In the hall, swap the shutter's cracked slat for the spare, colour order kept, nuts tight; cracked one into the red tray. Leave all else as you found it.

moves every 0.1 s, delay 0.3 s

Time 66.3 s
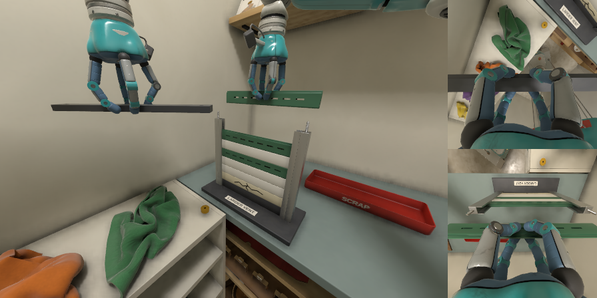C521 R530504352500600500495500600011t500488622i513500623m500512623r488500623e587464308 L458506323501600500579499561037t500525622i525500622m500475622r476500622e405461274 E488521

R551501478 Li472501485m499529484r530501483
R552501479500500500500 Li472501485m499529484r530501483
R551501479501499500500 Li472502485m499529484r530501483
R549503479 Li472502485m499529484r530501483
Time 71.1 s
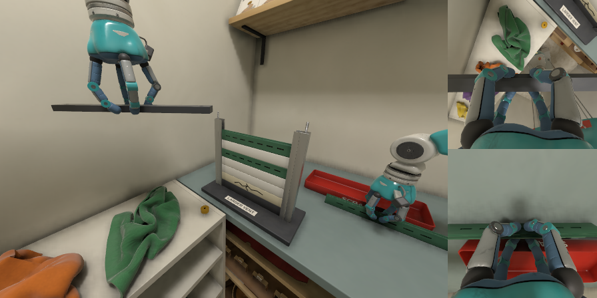C521 R614587334498600502493498600011t500488622i512500623m500512623r488500622e635492275 L458507323501600500579499561036t500525622i525500622m500475622r476500622e404461274 E488521

R500499499500500500500t500498500i502500500m500502500r498500500 Li472502485m498529484r530502483
Rt500497500i503500500m500503500r497500500 Li472502485m498529484r530502483
Rt500496500i504500500m500504500r496500500 Li472503485m498529484r530502483
R501498499t500494500i506500500m500506500r493500500 Li472503485m498529484r530502483
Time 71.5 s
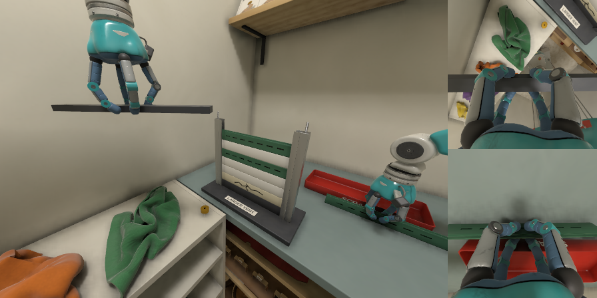C521 R614587334498600502494498600014t500486622i514500623m500514623r486500623e635492275 L458507323501600500579499561036t500525622i525500622m500475622r476500622e404461274 E488521

R501490499t500494501i506500500m500506500r493500500 Li472503485m498529484r530503483
R499480499t500497501i503500500m500504500r493500500 Li472503485m498529484r530503483
R495467499r498500500 Li472503485m498529484r530503483
R490458498 Li472503485m498529484r530503483
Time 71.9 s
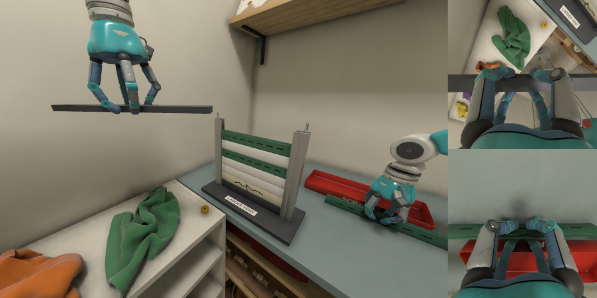C521 R614587333498600501493498600024t500481622i518500623m500518623r482500623e636491275 L458507323501600500579499561036t500525622i525500622m500475622r476500622e404461274 E488521

R482454498 Li472503485m498529484r530503483
R474454498499501500500r501500500 Li472503485m498529484r530503483
R470455498m500499500 Li472503485m498529484r530503483
R470454497 Li472503485m498529484r530503483
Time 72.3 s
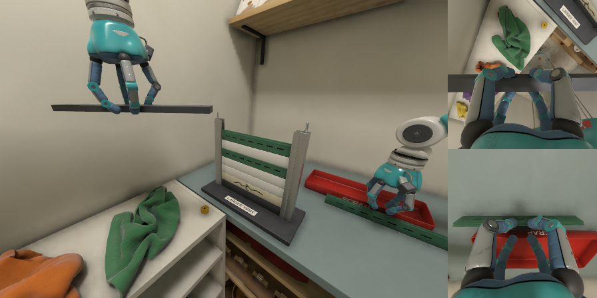C521 R611572333498600502493498600029t500479623i521500623m500521623r478500623e638482273 L458507323501600500579499561036t500525622i525500622m500475622r476500622e404461274 E488521

R470455497e496482505 Li472503485m498529484r530503483e500499500
R470455497500500499500 Li472503485m498529484r530503483
R470455497 Li472503485m498529484r530503483
R470455497499500500500 Li472503485m498529484r530503483
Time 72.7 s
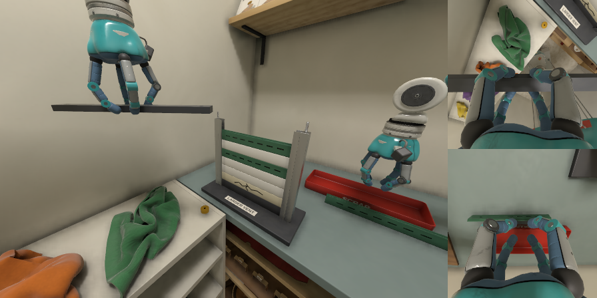C521 R600555333498600501494499600028t500479623i521500623m500521623r479500623e638476273 L458507323501600500579500561036t500525622i525500622m500475622r476500622e404461274 E488521

R470455497 Li472503485m498529484r530503483
R470455498 Li472503485m498529484r530503483
R469458499 Li472503485m498529484r530503483
R467462501 Li472503485m498529484r530503483
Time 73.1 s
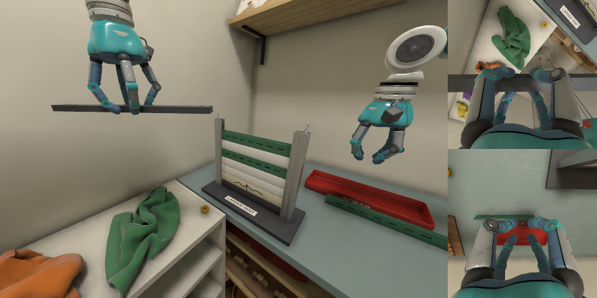C521 R587535332499600501494499600028t500479623i521500623m500520623r479500623e635470277 L458507323501600500579500561036t500525622i525500622m500475622r476500622e404461274 E488521

R464469505 Li472503485m498529484r530503483
R462476510500501500500 Li472503485m498529484r530503483
R459483514 Li472503485m498529484r530503483
R456490518e461498529 Li472503485m498529484r530503483
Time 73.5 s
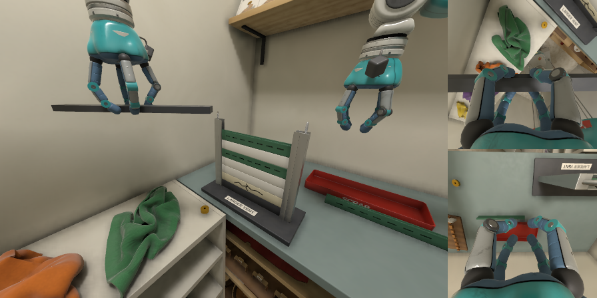C521 R573517332499600501494499600028t500479623i521500623m500520623r479500623e629467284 L458507323501600500579499561036t500525622i525500622m500475622r476500622e404461274 E488521

R454496521 Li472503485m498529484r530503483
R453498522500500500500 Li472503485m498529484r530503483
R453499523 Li472503485m498529484r530503483
R453501523500500501500 Li472503485m498529484r530503483
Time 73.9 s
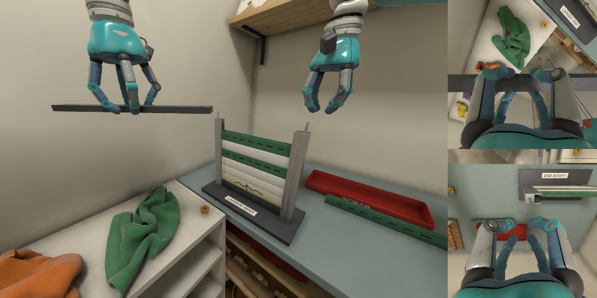C521 R555510338500600500495500600028t500479623i521500623m500520623r479500623e615466297 L458507323501600500579500561036t500525622i525500622m500475622r476500622e404461274 E488521

R458507520 Li472503485m498529484r530503483
R465515517 Li472503485m498529484r530503483
R477528512 Li472503485m498529484r530503483
R487538507 Li472503485m498529484r530503483
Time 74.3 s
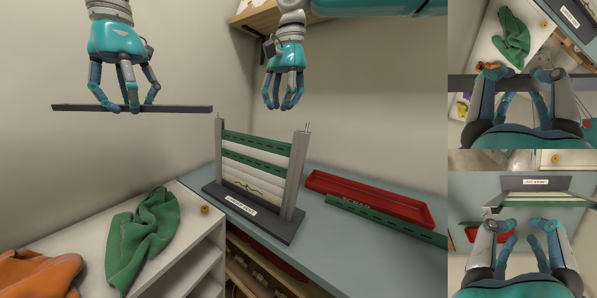C521 R534510348500600500495500600028t500479623i521500623m500520623r479500623e593467307 L458507323501600500579499561036t500525622i525500622m500475622r476500622e404461274 E488521

R495538503 Li472503485m498529484r530503483
R498531501t500505500i496500500m500496500r503500500 Li472503485m498529484r530503483
R499523500i495500500r504500500e499509500 Li472503485m498529484r530503483
R500518499t500505500i495500500m500495500 Li472503485m498529484r530503483
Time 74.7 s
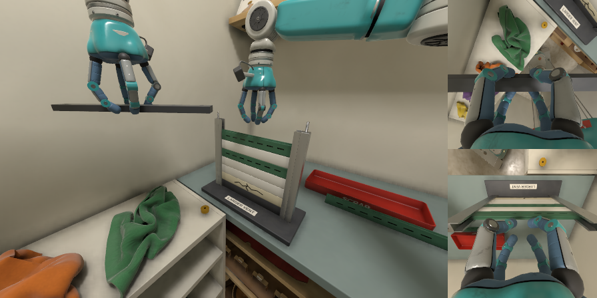C521 R522524354500600500495500600028t500479623i521500623m500520623r479500623e580476310 L458507323501600500579499561036t500525622i525500622m500475622r476500622e404461274 E488521

R501509499t500506500i495500500m500495500r504500500 Li472503485m498529484r530503483
Rt500505500i495500500m500495500r504500500 Li472503485m498529484r530503483
Rt500502500i495500500m500497500r504500500 Li472503485m498529484r530503483
Rt500500499i499500499m500500499r504500500 Li472503485m498529484r530503483
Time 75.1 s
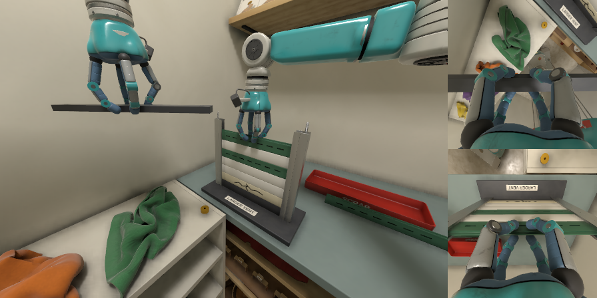C521 R522534355499600500495500600020t500484623i517500623m500517623r482500623e580479310 L458507323501600500579499561036t500525622i525500622m500475622r476500622e404461274 E488521

Rt500506497i493500497m500493497r505500498 Li472503485m498529484r530503483
Rt500514493i483500490m500482490r515500491 Li472503485m498529484r530503483
Rt500521488i474500483m500473483r524500484 Li472503485m498529484r530503483
R500497499t500521487i472500480m500472481r526500482 Li472503485m498529484r530503483
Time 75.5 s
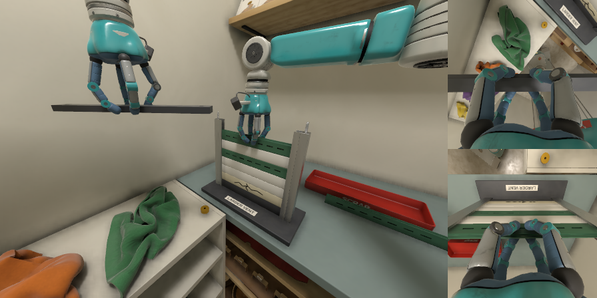C521 R522535355499600500494500600016t500485624i514500624m500515624r484500623e580479309 L458507323501600500579499561036t500525622i525500622m500475622r476500622e404461274 E488521

R500490499i474500481r525500483 Li472503485m498528484r530503483
R500480499i474500482 Li472503485m498528484r530503483
R501466499 Li472503485m498528484r530503483
R501455499 Li472503485m498528484r530503483
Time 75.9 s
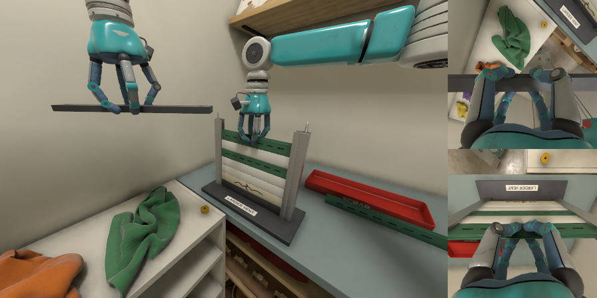C521 R522534355499600500495500600011t500488623i512500622m500513623r487500622e580479309 L458507323501600500579499561036t500525622i525500622m500475622r476500622e404461274 E488521

R501449499 Li472503485m498528484r530503483
R504450498 Li472503485m498528484r530503483
R514461492 Li472503485m498528484r530503483
R526475486 Li472503485m498528484r530503483
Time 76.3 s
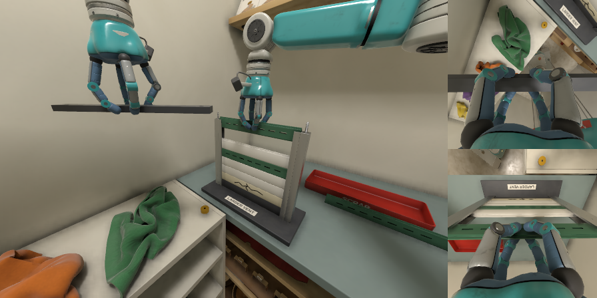C521 R522519355499600500495500600011t500488623i512500622m500513623r487500622e580470310 L458507323501600500579499561036t500525622i525500622m500475622r476500622e404461274 E488521

R538489480e543493490 Li472503485m498528484r530503483
R545497477e550498486 Li472503485m498528484r530503483
R548500475e551501482 Li472503485m498528484r530503483
R548500475500500500500 Li472503485m498528484r530503483
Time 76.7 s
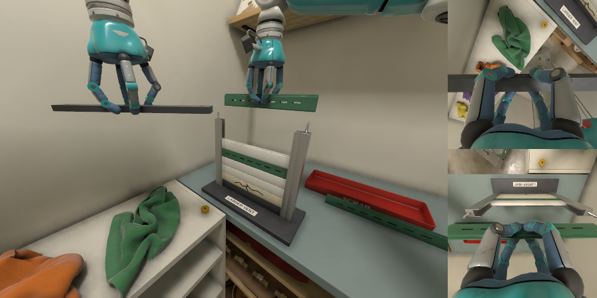C521 R528505352500600500495500600011t500488623i512500622m500513623r487500622e586465308 L458507323501600500579499561036t500525622i525500622m500475622r476500622e405461274 E488521

R548500476 Li472503485m498528485r530503483
R548500476 Li472503485m498528485r530503483
R547501475500499500500 Li472503485m498528485r530503483
R547501476 Li472503485m498528484r530503483
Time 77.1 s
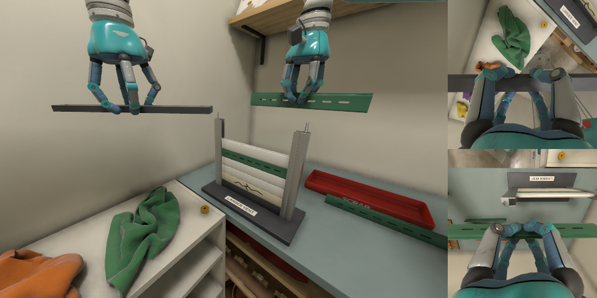C521 R551505341499600501495499600011t500488623i512500622m500513623r487500622e613465297 L458507323501600500579499561036t500525622i525500622m500475622r476500622e404461274 E488521

R545503478500500500500 Li472503485m498528484r530503483
R542507480 Li472503485m498528485r530503483
R539514483 Li472504485m498528485r530503483
R535519486 Li472504485m498528485r530503483
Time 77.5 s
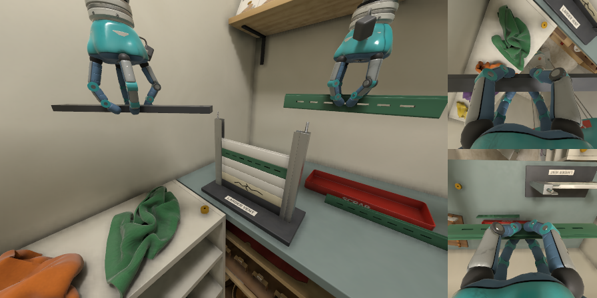C521 R572506331498600501494499600011t500488623i512500622m500513623r487500622e630463282 L458507323501600500579499561036t500525622i525500622m500475622r476500622e404461274 E488521

R529526490 Li472504485m498528485r530503483
R525532494 Li472504485m498528485r530503483
R521539498 Li472504485m498528485r530503483
R517544500 Li472504485m498528485r530503483
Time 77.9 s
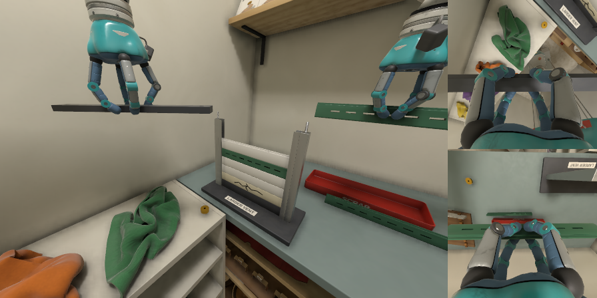C521 R588514325498600501494499600011t500488623i512500622m500513623r487500622e639461269 L458507323501600500579499561036t500525622i525500622m500475622r476500622e404461274 E488521

R515547501 Li472504485m498528485r530504483
R514548502 Li472504485m498528485r530504483
R513549503e499516506 Li472504485m498528485r530504483
R514549503 Li472504485m498528485r530504483
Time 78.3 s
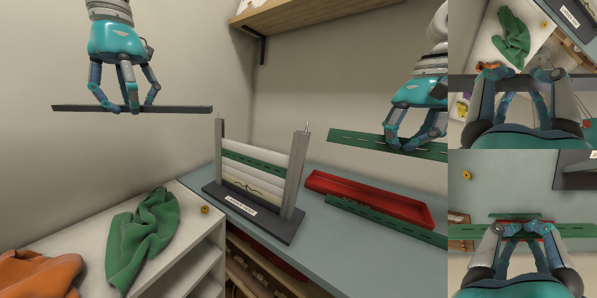C521 R597533324498600500494499600011t500488623i512500622m500513623r487500622e641465266 L458507323501600500579499561036t500525622i525500622m500475622r476500622e404461274 E488521

R514548503 Li472504485m498528485r530504483
R513549502 Li472504485m498528485r530504483
R511547502 Li472504485m498528485r530504483
R509543501 Li472504485m498528485r530504483
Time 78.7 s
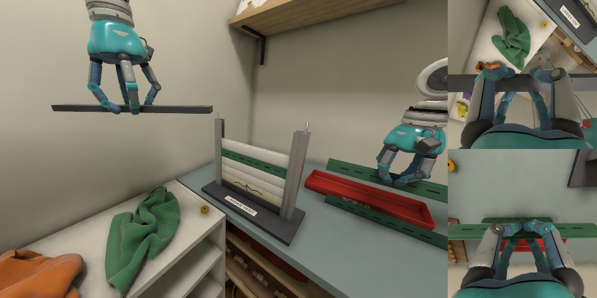C521 R602552325498600500494500600011t500488623i512500622m500513623r487500622e641471268 L458507323501600500579499561036t500525622i525500622m500475622r476500622e404461274 E488521

R505533501 Li472504485m498528485r530504483
R502522500501500499500 Li472504485m498528485r530504483
R501510499 Li472504485m498528485r530504483
Li472504485m498528485r530504483
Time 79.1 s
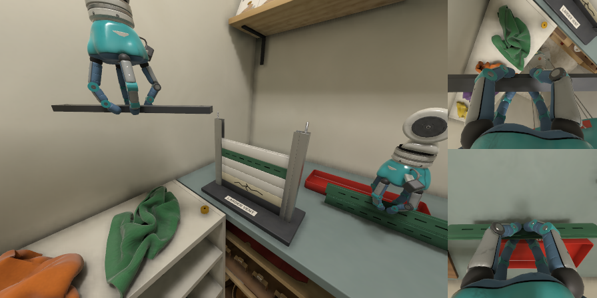C521 R607573326498600500494500600011t500488623i512500622m500513623r487500622e639482271 L458507323501600500579499561036t500525622i525500622m500475622r476500622e404461274 E488521

R500498499 Li472504485m498528485r530504483
Li472504485m498528485r530504483
Li472504485m498528485r530504483
Li472504485m498528485r530504483
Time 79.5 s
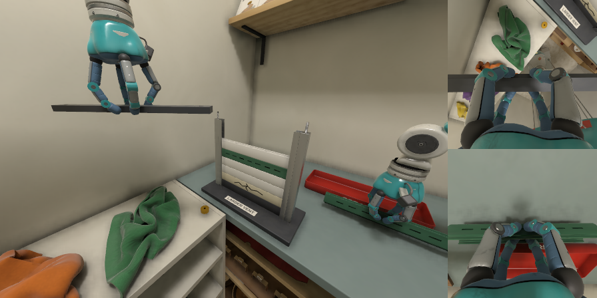C521 R607580326499600501494499600011t500488623i512500622m500513623r487500622e638486272 L458507323501600500579499561036t500525622i525500622m500475622r476500622e404461274 E488521

R500499499 Li472504485m498528485r530504483
R500504498 Li472504485m498528485r530504483
R500510498500500501500 Li472504485m498528485r530504483
R501512498 Li472504485m498528485r530504483
R501512499501500500500 Li472504485m498528485r530504483
R500510499 Li472504485m498528485r530504483
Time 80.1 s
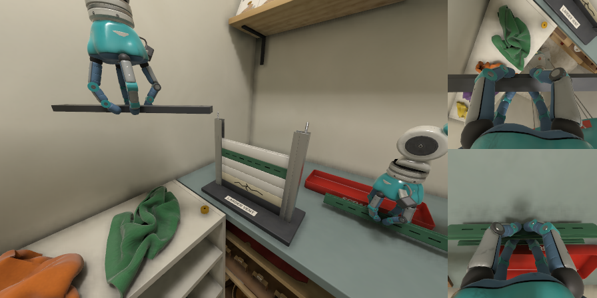C521 R607582326498600501494499600011t500488623i512500622m500513623r487500622e638487272 L458507323501600500579499561036t500525622i525500622m500475622r476500622e404461274 E488521

R500507499 Li472504485m498528485r530504483
Li472504485m498528485r530504483
Li472504485m498528485r530504483
R500500499 Li472504485m498528485r530504483
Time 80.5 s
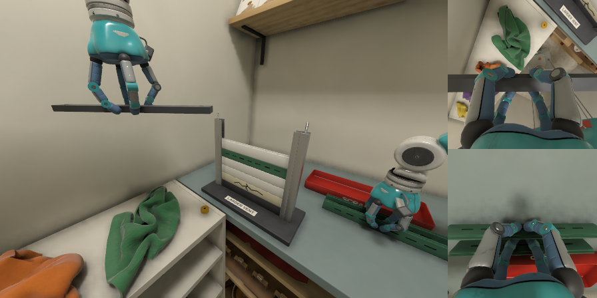C521 R607587326498600501494498600011t500488623i512500622m500513623r487500622e637490272 L458507323501600500579499561036t500525622i525500622m500475622r476500622e404461274 E488521

Li472504485m498528485r530504483
R500499499 Li472504485m498528485r530504483
Li472504485m498528485r530504483
Li472504485m498528485r530504483
Li472504485m498528485r530504483
Li472504485m498528485r530504483
Li472504485m498528485r530504483
Li472504485m498528485r530504483
Li472504485m498528485r530504483
Rt500518489i475500483m501474483r524500484 Li472504485m498528485r530504483
Rt500509495i487500493m500487493r512500493 Li472504485m498528485r530504483
Rt500499500i500500501m500500501r500500501 Li472504485m498528485r530504483
Rt500498500i502500500m500502500r498500500 Li472504485m498528485r530504483
Rt500497500i503500500m500503500r497500500 Li472504485m498528485r530504483
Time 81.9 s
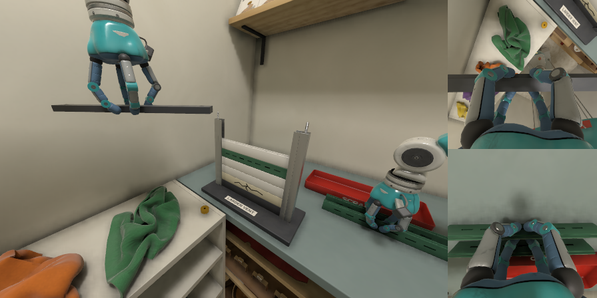C521 R607587326498600502494498600011t500488623i512500622m500513623r487500622e637491273 L458507323501600500579499561036t500525622i525500622m500475622r476500622e404461274 E488521

Rt500497499i503500499m500503499r497500499 Li472504485m498528485r530504483
Rt500494500i506500500m500506500r494500500 Li472504485m498528485r530504483
R500493499t500493500i507500500m500506500r493500501 Li472504485m498528485r530504483
R500484499t500496500i505500500r495500501 Li472504485m498528485r530504483
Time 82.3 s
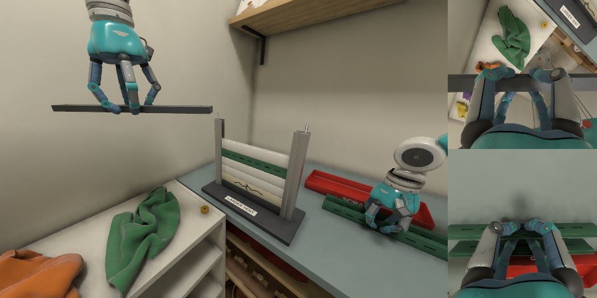C521 R607587326498600502494498600016t500486623i514500623m500515623r485500622e637491273 L458507323501600500579499561036t500525622i525500622m500475622r476500622e404461274 E488521

R497472500m500502500r499500500 Li472504485m498528485r530504483
R493461499r501500500 Li472504485m498528485r530504483
R486454500m500499500 Li472504485m498528485r530504483
R478452501 Li472504485m498528485r530504483
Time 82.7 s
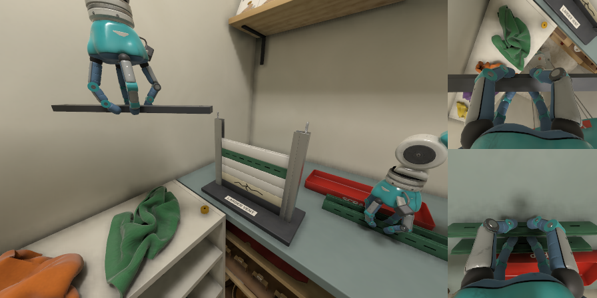C521 R607584326498600502494498600028t500479623i520500623m500521623r479500623e638489272 L458507323501600500579499561036t500525622i525500622m500475622r476500622e404461274 E488521

R473452500 Li472504485m498528485r530504483
R472453500499500500500 Li472504485m498528485r530504483
R472453501 Li472504485m498528485r530504483
R472452501 Li472504485m498528485r530504483
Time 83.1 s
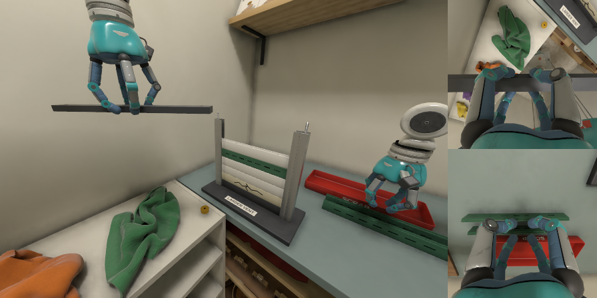C521 R601566326498600502494498600028t500479623i521500623m500521623r479500623e640480271 L458507323501600500579499561036t500525622i525500622m500475622r476500622e404461274 E488521

R472453501 Li472504485m498527485r530504483
R472453500e489487514 Li472504485m498527485r530504483
R472453501499500499500 Li472504485m498527485r530504483
R472453501 Li472504485m498527485r530504483
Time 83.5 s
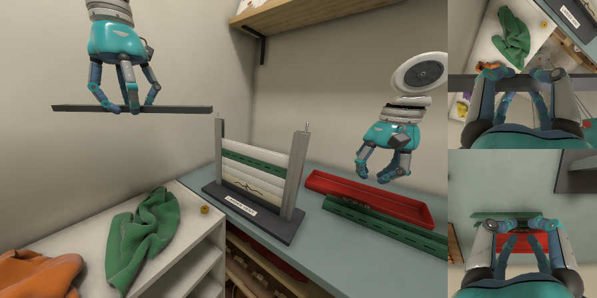C521 R589545327498600501494499600028t500479623i521500623m500520623r480500623e638474274 L458507323501600500579500561036t500525622i525500622m500475622r476500622e404461274 E488521

R470456503 Li472504485m498527485r530504483
R468461505 Li472504485m498527485r530504483
R466470509 Li472504485m498527485r530504483
R463476514 Li472504485m498527485r530504483
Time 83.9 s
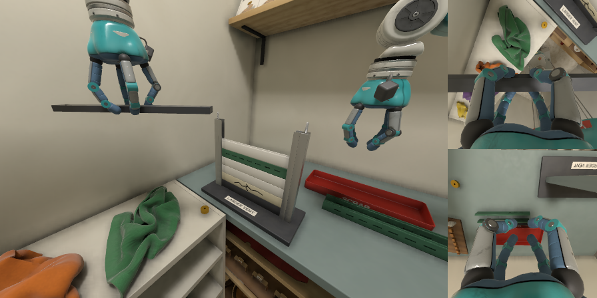C521 R575523328500600501494499600028t500479623i521500623m500520623r480500623e631468283 L458507323501600500579499561037t500525622i525500622m500475622r476500622e404461274 E488521

R459484518 Li472504485m498527485r530504483
R455492522 Li472504485m498527485r530504483
R454497524 Li472504485m498527485r530504483
R454499525500500501500e453500524 Li472504485m498527485r530504483
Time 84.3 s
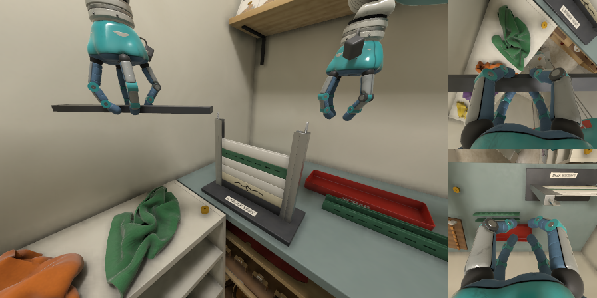C521 R559510334500600500494500600028t500479623i521500623m500520623r480500623e617467295 L458507323501600500579499561037t500525622i525500622m500475622r476500622e404461274 E488521

R456502524e453499520 Li472504485m498527485r530504483
R459507523 Li472504485m498527485r530504483
R466516519 Li472504485m498527485r530504483
R474527515 Li472504485m498527485r530504483
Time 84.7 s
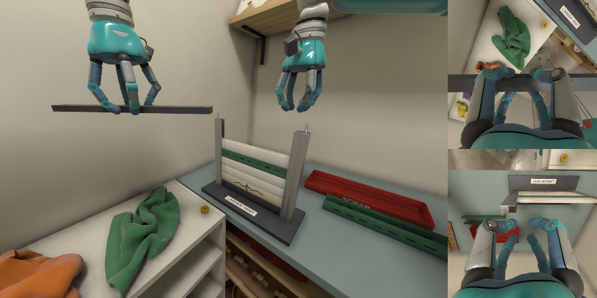C521 R541510343500600500494500600028t500479623i521500623m500520623r480500623e602468303 L458507323501600500579499561037t500525622i525500622m500475622r476500622e404461274 E488521

R482537511 Li472504485m498527485r530504483
R489545507 Li472504485m498527485r530504483
R493544505 Li472504485m498527485r530504483
R496537503500501500500 Li472504485m498527485r530504483
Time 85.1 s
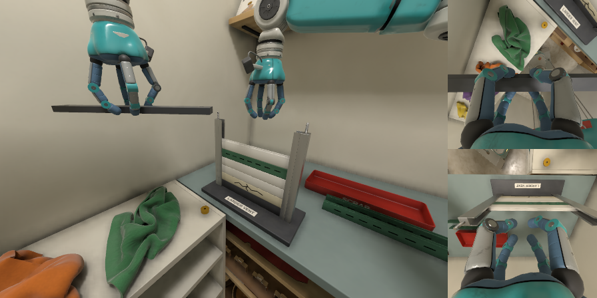C521 R525520352500600500494500600028t500479623i521500623m500520623r480500623e583474309 L458507323501600500579499561037t500525622i525500622m500475622r476500622e404461274 E488521

R498527501t500504500i496500500m500496500r504500500 Li472504485m498527486r530504483
R499520499 Li472505485m498527486r530504483
R501512499m500496500 Li472505485m498527485r530504483
R501504499t500504500i496500500m500495500r504500500 Li472505485m498527485r530504483
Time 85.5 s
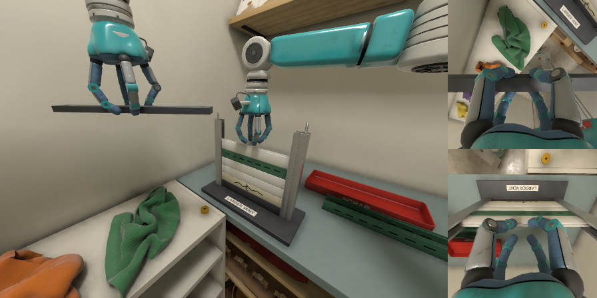C521 R522536354500600500494500600028t500479623i521500623m500520623r480500623e580482309 L458507323501600500579499561037t500525622i525500622m500475622r476500622e404461274 E488521

Rt500504500i496500500r504500500 Li472505485m498527486r530504483
Ri496500500m500495500r504500500 Li472505485m498527486r530504483
R500498499t500499500i496500500m500499500r505500500 Li472505485m498527486r530504483
Rt500501499i499500499m500498499r502500499 Li472505485m498527486r530504483
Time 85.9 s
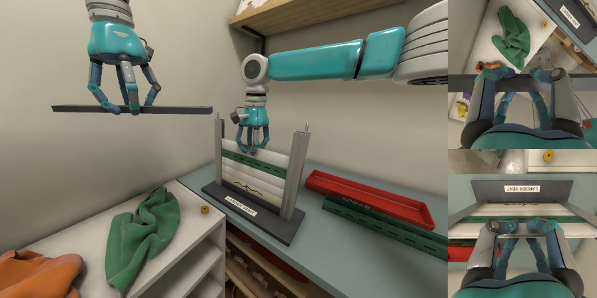C521 R522543355500600500495500600019t500484623i517500623m500516623r483500623e579485309 L458507323501600500579499561037t500525622i525500622m500475622r476500622e404461274 E488521

Rt500509496i488500494m500487493r512500494 Li472505485m498527486r530504483
Rt500517491i478500486m500477486r522500486 Li472505485m498527486r530504483
Rt500520488i473500482m500472481r527500481 Li472505485m498527486r530505483
Ri475500483m500474482 Li472505485m498527486r530505483
Li472505485m498527486r530505483
